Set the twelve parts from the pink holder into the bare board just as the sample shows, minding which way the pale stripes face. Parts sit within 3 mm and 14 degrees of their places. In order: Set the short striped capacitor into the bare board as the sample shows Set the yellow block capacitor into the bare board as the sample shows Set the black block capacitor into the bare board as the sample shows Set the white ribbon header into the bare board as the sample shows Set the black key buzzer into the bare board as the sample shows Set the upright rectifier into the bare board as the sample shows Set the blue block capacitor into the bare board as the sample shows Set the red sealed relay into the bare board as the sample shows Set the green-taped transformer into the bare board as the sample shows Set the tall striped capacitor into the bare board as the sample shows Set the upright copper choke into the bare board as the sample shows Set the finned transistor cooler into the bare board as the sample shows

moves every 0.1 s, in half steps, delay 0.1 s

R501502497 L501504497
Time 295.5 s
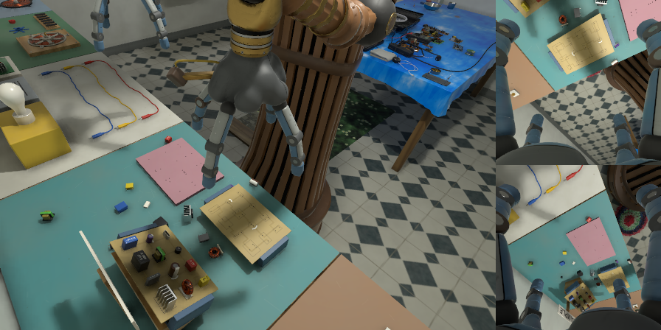C545 R432578449500600500586500448195t500390679i609500679m500609679r391500679e391458526 L508589351500600500414500552195t500610679i610500679m500390679r390500679e578553419

Lt500491504i495500502m500505502r505500502
Lt500455512i483498507m500517507r517499507
L501502497t500417508i445496512m499555512r555498512
Lt500394487i434496509m499566509r566497509
Lt500412472i440497502m499561502r561497502
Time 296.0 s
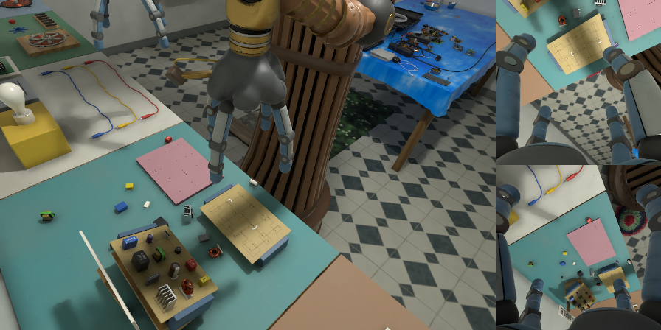C545 R432578449500600500585500448195t500390679i609500679m500609679r391500679e391458528 L507589352500600500415500552101t500544691i576497690m500424690r424499690e578554420

Lt500451476i468498498m500532498r532498498
Li492499499m500508499r508499499
Lt500496497i483501495m500517495r517501495
Lt500506502i434504451m500566450r567504450
Lt500521504i431505377m501569375r569504374
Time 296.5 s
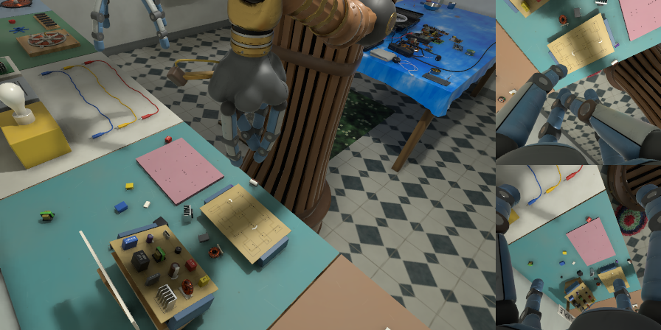C545 R432578449500600500586500448195t500390679i609500679m500609679r391500679e391458527 L508589351500600500414500552000t500477665i524496687m499472688r476497687e578553419

Lt500526501i491502352m502519340r501501345
Lt500529504i500504352m501513341r496502348
Lt500521506i500500355m500507346r495498351
Lt500512507i501493358r495491354
Lt500508510m502495357
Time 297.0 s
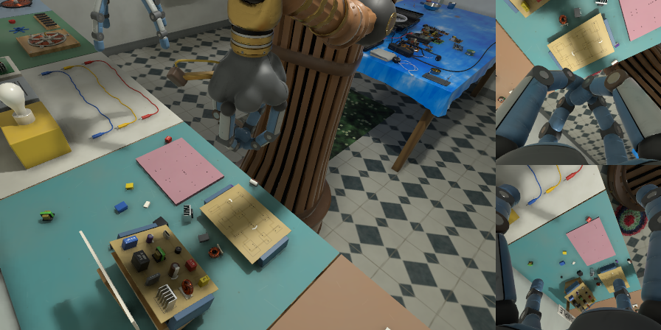C545 R432578449500600500586500448195t500390679i609500679m500609679r391500679e391458527 L508589351500600500414500552000t500499651i506508666m499497668r495510666e578553419

Lt500508512
Lt500508514i501489365r494486361 B501503499
B502509495
B505518489
Lm502492366 B509528480
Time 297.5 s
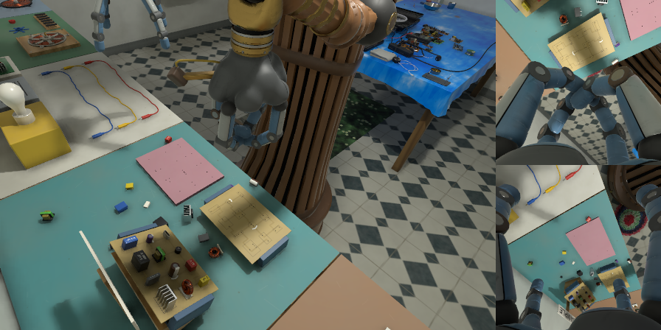C545 R433578448500600499585499448195t500390679i609500679m500609679r391500679e392458526 L508588351500600499415501552000t500500643i507508660m498499660r495511660e579553419

Li501490369 B514538472
B516546468
B516551468
B515555466
B515558464
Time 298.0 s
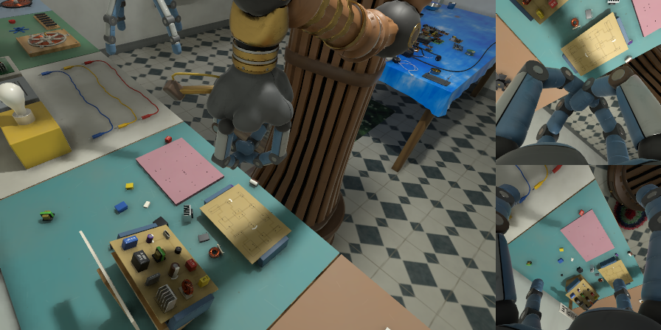C545 R444578442500600500580500439195t500390679i609500679m500609679r391500679e408458523 L509589338500600500420500561000t500500641i508508658m499498658r495510658e586554401

R495504504 B515561462
Lm502493369 B516562461
Lt500509522 B516563461
B516563462
B517563462
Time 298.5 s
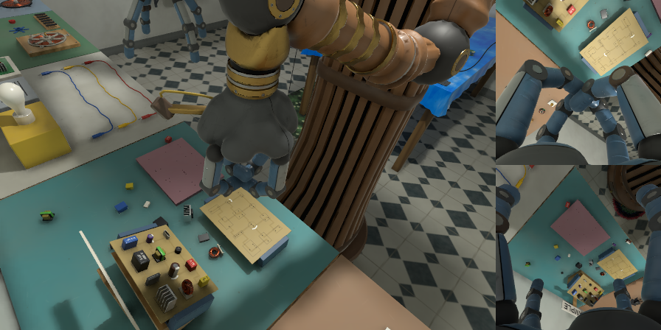C545 R459578435500600499569500428195t500390679i609500679m500609679r391500679e436458520 L508588322500600500431500572000t500499640i508508656m499497657r495509657e592553372

B517561463
Lt500510523 B516557465
Lt500510522r494489368 B514552468
B512547471
B509544477
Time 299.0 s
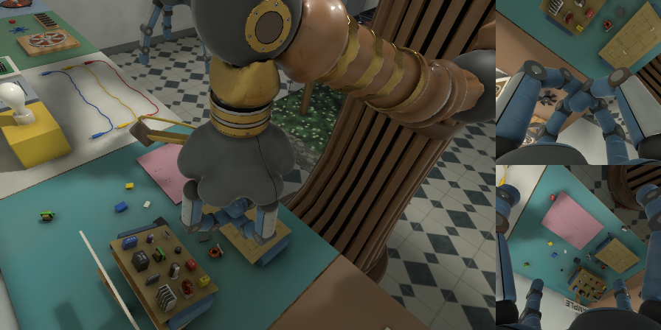C545 R472577426499600500559500419195t500390679i609500679m500609679r391500679e461458514 L504588307499600500441500581000t500499639i508506656m499496657r495508657e594553344

B507537482
B507526485
B506515489
B504506494
hold
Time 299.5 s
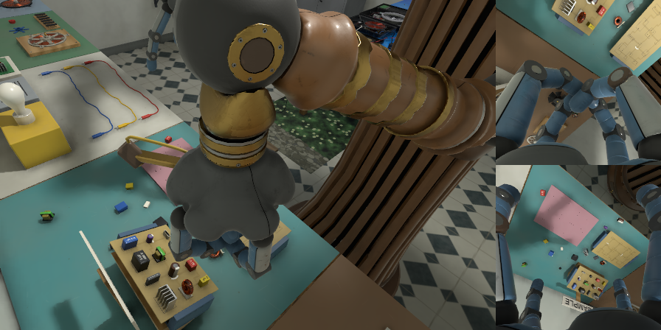C545 R478578418500600500554500416195t500390679i609500679m500609679r391500679e474459507 L503589298500600500446500584000t500499639i508506656m499496657r495508657e592551328

hold
hold
hold
Lm502494370
hold
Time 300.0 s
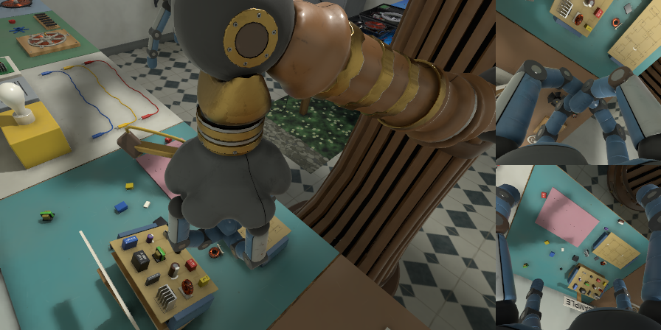C545 R478577421500600499554500416195t500390679i609500679m500609679r391500679e474459508 L503588300500600499446500584000t500499639i508507656m499496656r495508656e592552329

Lt500510523
hold
hold
R499502498 L499502498
L500504496
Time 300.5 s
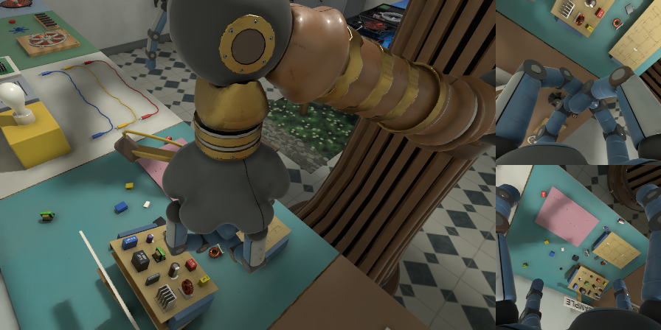C545 R477578420500600500554500416195t500390679i609500679m500609679r391500679e474459507 L502588300500600500446500584000t500498639i508507655m499497656r495509656e592552328

R500502494 L499508496501502502500
L496514501501506502500t500510523
L496516506503508503500
L495520510504512505500
L497524514502514506500
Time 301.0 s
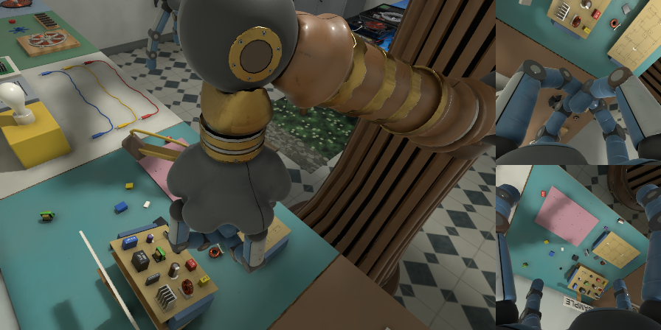C545 R478577420500600500554500416195t500390679i609500679m500609679r391500679e474459507 L502590301498600501450498587000t500499638i508506655m499496656r495508656e593552329

L497528519503518507500t500510523e541526533
L497530520504522509500e545526538
L498534522504524511500e551526538
L499538526505524513500e556528538
L501540530503526514500e561530541
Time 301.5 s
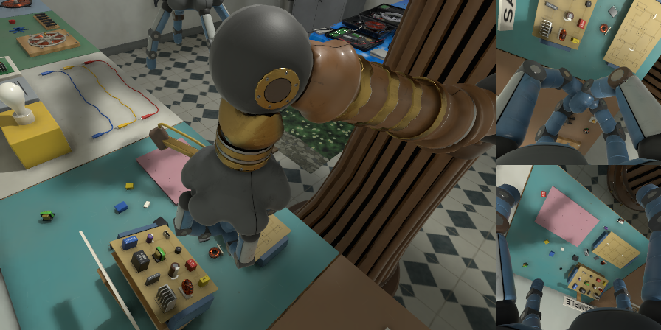C545 R478577420500600500554500416195t500390679i609500679m500609679r391500679e474459507 L502598308490599505469492595000t500499638i508506655m499496656r495508656e599556334

L502540532501530514500t500510524e565528541
L504542533500532517500t500510523e571526543
L507542534501532519500t500510524e576526546
L509542535499534520500t500510523e578526545
L513542534497536520500e584524544
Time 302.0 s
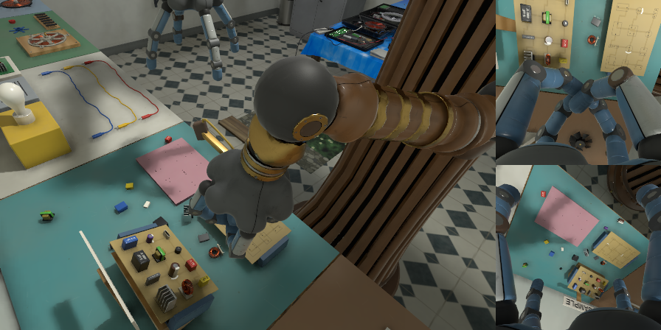C545 R478578420500600500554500416195t500390679i609500679m500609679r391500679e474459507 L503608318477597511500488599000t500498639i508506655m499496656r495508656e610561342

L517542532496536523500t500511524
L519540531494534524500
L522538530492534524500
L527534526490536523500
L532532522488534524500
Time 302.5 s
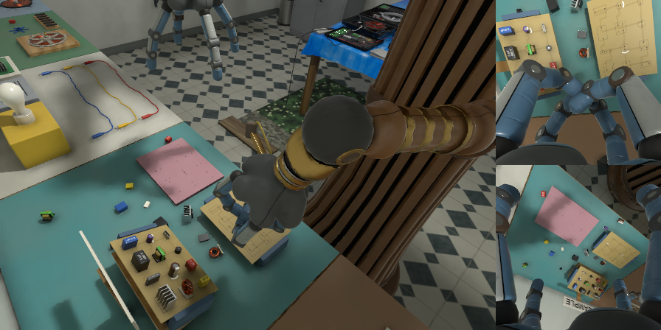C545 R478577420500600500554500416195t500390679i609500679m500609679r391500679e474459507 L508617328462591516535499593000t500498638i508506655m499496656r495508655e626565350

L534530517486532525500t500510524e607504538
L537528513482532524500e611498532
L542526509480534525500t500510523e615494530
L546520501478532526500t500510524e614488528
L546516497475530525500t500510523e615484526
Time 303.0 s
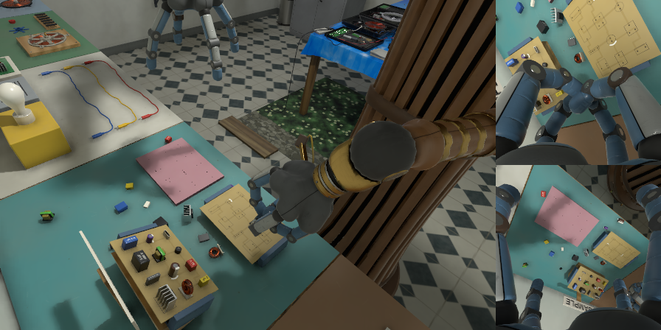C545 R478577420500600499554500416195t500390679i609500679m500609679r391500679e474459507 L519623333447583516561524575000t500498638i508506655m499495656r495508655e646565357

L549512494472528522500t500510524e616480521
L553512488469526521500t500510523
L554508483469526519500t500510524
L558506477468524517500t500510523
L561504474466524513500t500510524
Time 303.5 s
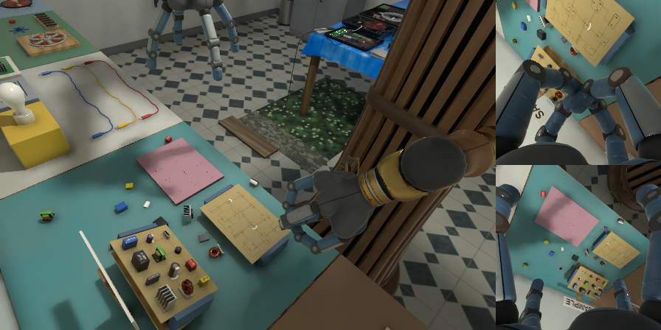C545 R478577420500600499554500416195t500390679i609500679m500609679r391500679e474459507 L533624330435575509570555546000t500498638i508506655m499495656r495508655e668562360

L562504472465522509500
L564502471464522508500
L561500470464522508500e602452507
L561498470465520505500t500511524e596450510
L559496469465518503500e592448505
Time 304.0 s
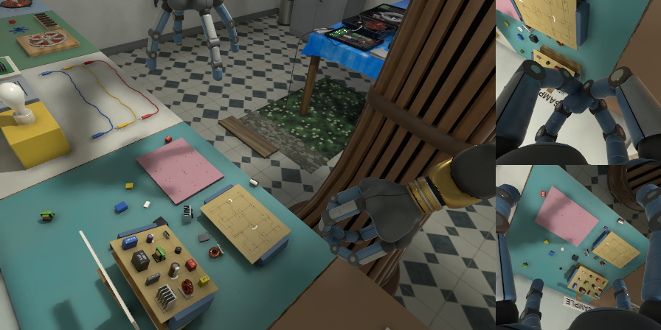C545 R478577420500600499554500416195t500390679i609500679m500609679r391500679e474459507 L550623323429571499571570508000t500498638i509506655m499496655r495508655e688554359

L554494468467520502500e589446502
L550492470468520502500e584444501
L546490469470518501500i500492374e581444503
L543488472471516503500e576444502
L539488474473514502500t500510524e572444504
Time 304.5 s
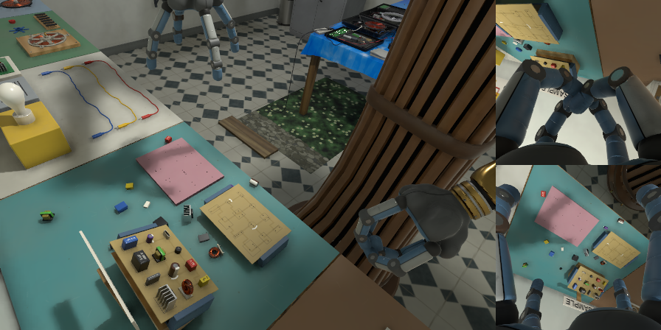C545 R478577420500600499554500416195t500390679i609500679m500609679r391500679e474459507 L565619315427568491568568473000t500498638i509506655m499495655r495508655e703545356

L535488475475514501500e566446504
L530488478478514500500e562448504
L526490479480512499500
L522490479481510501500
L517492483485508500500e549456509
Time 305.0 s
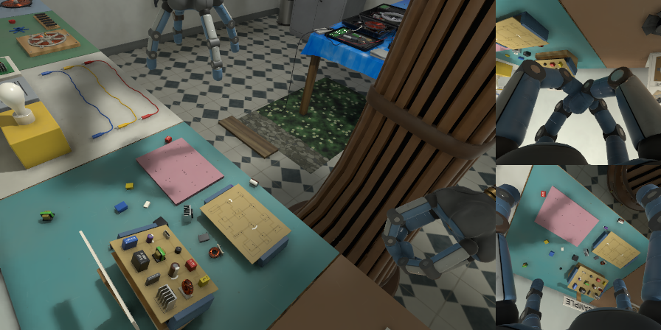C545 R478577420500600500554500416195t500390679i609500679m500609679r391500679e474459507 L574614309426565485562560450000t500498637i509506655m499495655r495508655e713538353

L515494488487506501500e543460516
L511496489489506500500e540460514
L507498491
L503500492497502499500
hold
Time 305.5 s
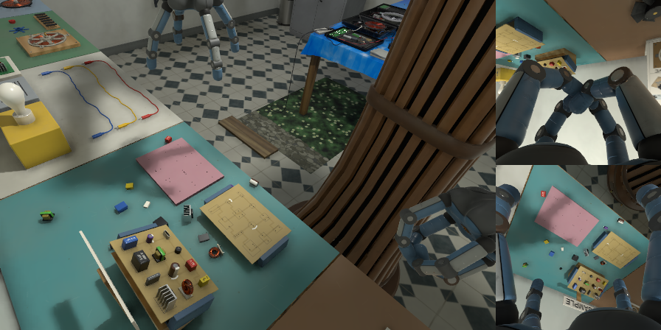C545 R478577420500600500554500416195t500390679i609500679m500609679r391500679e474459507 L577612307425564483560554441000t500498638i509506655m499495655r495508655e717534352

hold
Lt500511525
Lt500511524
Lt500511525
hold
L499506496
L498508494
hold
L500506494t500510524
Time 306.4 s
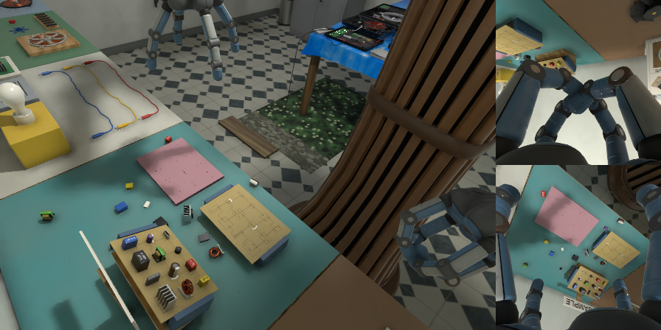C545 R478577420500600500554500416195t500390679i609500679m500609679r391500679e474459507 L577612306425564483559554441000t500498638i509506655m499495655r495508655e717534351

hold
Lr494491370
hold
R497504497
R496504495
R494504491498502501500
R493504488
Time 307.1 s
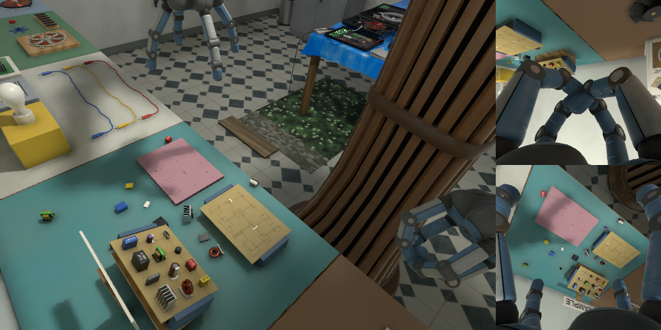C545 R478577419500600500554500416195t500390679i609500679m500609679r391500679e474459507 L577612306425564483559554441000t500498637i509506655m499495655r495507655e717534351

R492504484498502501500
R490506480498504501500e513500527
R491506476496504501500e514508525
R489504472494504502500e515508526 Lt500511525
R486504471494506502500e514508525 Lt500511524
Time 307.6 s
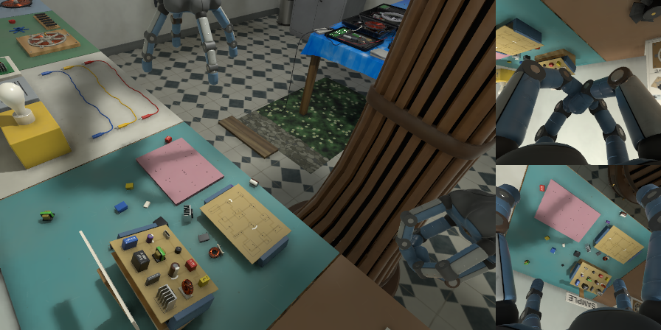C545 R476578415499600497551498414195t500390679i609500679m500609679r391500679e474463506 L577613306425564483559554441000t500498638i509506655m499495655r495507655e717534351

R486506469494506502500e514512525
R486506465494508502500e513516523 Lt500511525
R487506460493510503500e515524522
R484506459493510503500e515524522
R483504457493510503500e514524520
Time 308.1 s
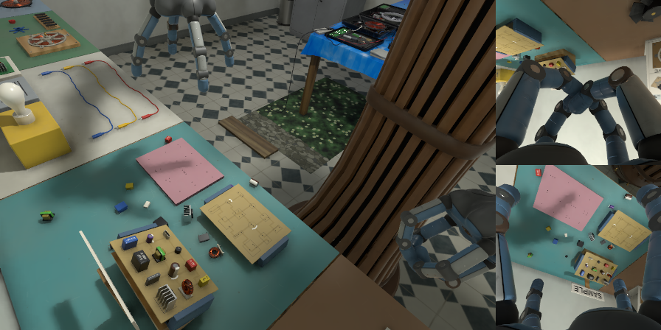C545 R473578406497600491545493411195t500390679i609500679m500609679r391500679e474470504 L577612306425564483559554441000t500497638i509506654m499495655r495508655e717534351

R483504455491510504500e516528519
R482504453491512504500e516532519 Lt500511524
R481504452490514502500e517536517
R478504450490516502500e519540516 Lt500511525
R478504450490516502500e519538516 Lt500511524
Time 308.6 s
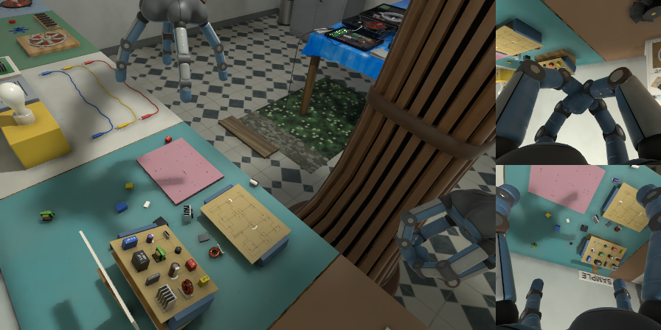C545 R469578393493598483535486407195t500390679i609500679m500609679r391500679e475481501 L577613306425564483559554441000t500498637i509505654m499495655r495507655e717534351

R478504450488518503500e521540515 Lt500511525
R480504450487518501500e523544515 Lt500511524
R478504450489520500500e524548512 Lt500511525
R477504451489522500500e526548511 Lt500510524
R475506452487522501500e528550511 Lt500511525
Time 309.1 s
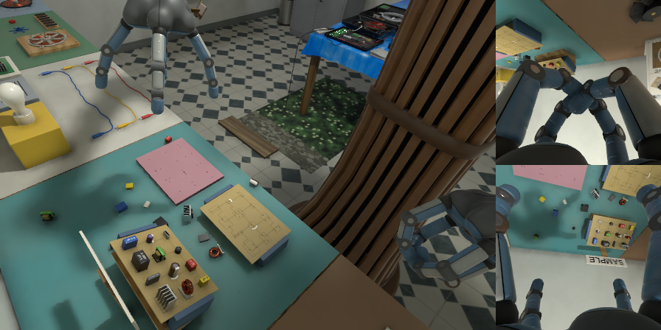C545 R464578380490596475518477404195t500390679i609500679m500609679r391500679e477495495 L577613306425564483559554441000t500498637i509505654m499495655r495507655e717534351

R475506454487524499500e530552510 Lt500511524
R477506457489526498500e533554508 Lt500511525
R476508460488526496500e536556505 Lt500511524
R477512462490526495500e538558504 L497504499t500511525
R477514464490528495500e540558504
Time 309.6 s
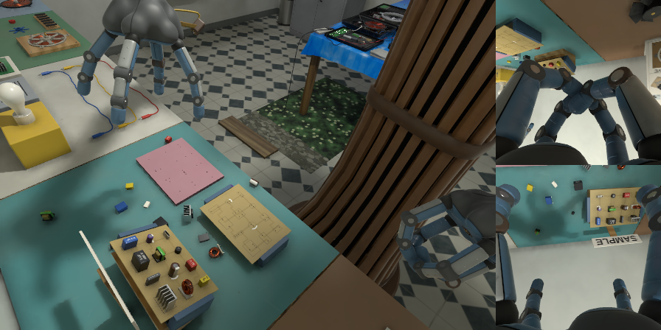C545 R458579368485593467494466406195t500390679i609500679m500609679r391500679e483510489 L577612306425564483559554441000t500498637i509506654m499495655r495507655e717534351

R479518468489530494500e544558502
R480522471491530493500e546560503
R480524476491530493500e550560502
R483526479492532490500e554560500
R485532482494532490500e557560497
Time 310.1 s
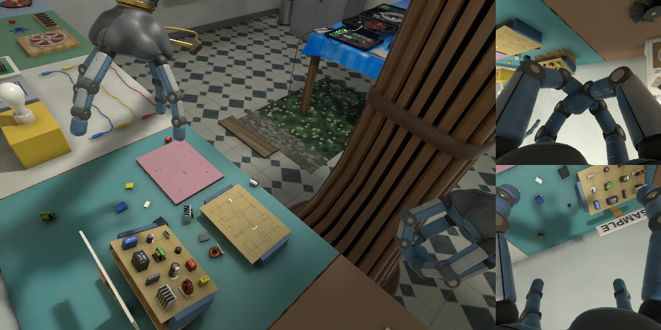C545 R453583360482591463465459416195t500390679i609500679m500609679r391500679e491525481 L577612306425564483559554441000t500497637i509506654m499495655r495507654e717534351

R488536485494532490500e561560496 Lt500511525
R492538486494530491500e564560494
R496540484499528492500e566558487 Lt500511524
R502542484502526493500e567558480 Lt500511525
R508542482506520498500e570558475 Lt500511524
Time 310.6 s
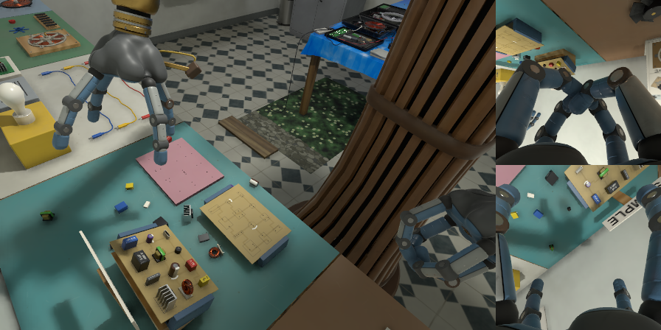C545 R451591356482591464438461432195t500390679i609500679m500609679r391500679e503539471 L577612306425564483559554441000t500498637i509505654m499495655r495507655e717534351

R515538477510512503500e573556467 Lt500511525
R520528475514504508500e571550462 Lt500510524
R523520476517498511500e567542463 Lt500511525
R523512476518494514500e562538467 Lt500510524
R522506479518490514500e561536470 Lt500511525
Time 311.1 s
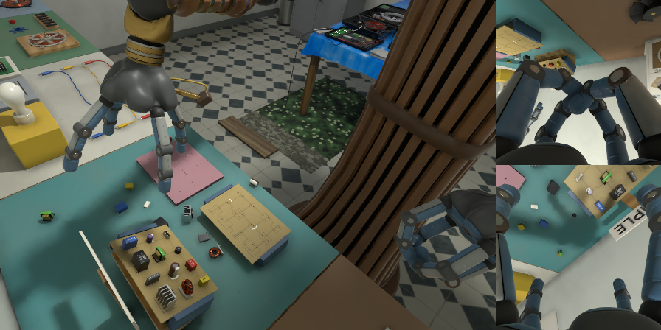C545 R456598351476594474432465435195t500390679i609500679m500609679r391500679e515548457 L577613306425564483560554441000t500498637i509505654m499495655r495507655e717534351

R519502484518488512500e563534473
R517500489517488511500e563530475 Lt500511525
R515500494516488509500e563530480
R511502500515488505500e564530482
R506502504513488501500e565530485
